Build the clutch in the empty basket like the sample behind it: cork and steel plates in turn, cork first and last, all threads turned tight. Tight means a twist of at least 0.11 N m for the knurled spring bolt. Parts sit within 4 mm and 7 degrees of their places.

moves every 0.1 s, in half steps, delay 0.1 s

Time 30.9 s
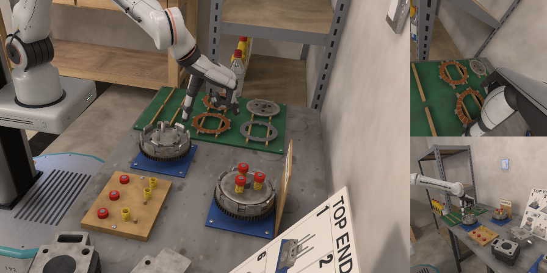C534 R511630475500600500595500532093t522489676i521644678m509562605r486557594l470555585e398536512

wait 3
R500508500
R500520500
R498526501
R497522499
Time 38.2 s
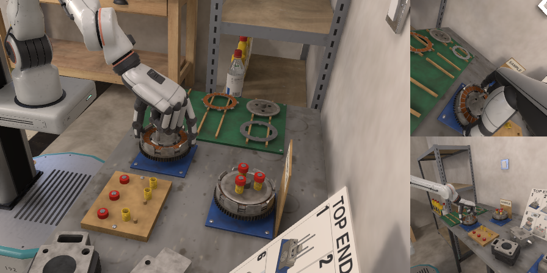C534 R481627438500600497598499479080t522498676i521635678m509564589r486561580l469559572e381530513

hold
Rt501511501i500489501
Rt500504501i500496501
Rt500499500i500501500
Rt500499500i500501500
Rt500498500i500501500
Rt500498500i500502500
Rt500494500i500505500m500499503r500499502l500499502
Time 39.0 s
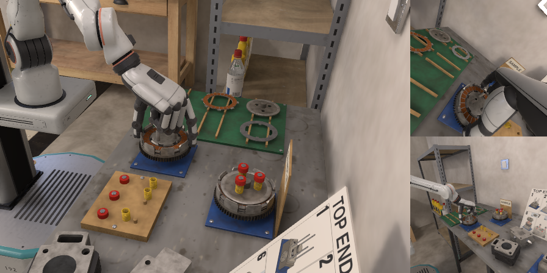C534 R481627438500600497598499479084t522495676i521638678m509564589r486561580l469559572e381530513

Rt500493500i500506500m500499508r500500505
Rt500495500m500499508r500497508l501497507
Rt500499500m500500509r500498505l501499504
Rm500500508r500496506l501498507
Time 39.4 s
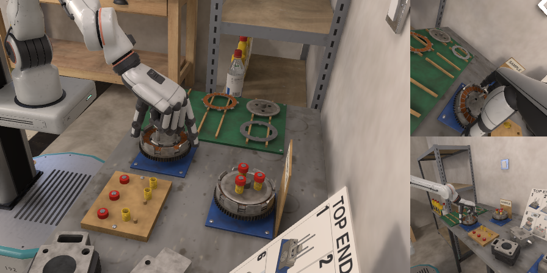C534 R481627438500600497598499479094t521488676i521644677m509562595r486561583l468558574e381530513

Rm500500506r500498505l501499506
Rm500500504
Rr500500503
Rr500501502l501500501
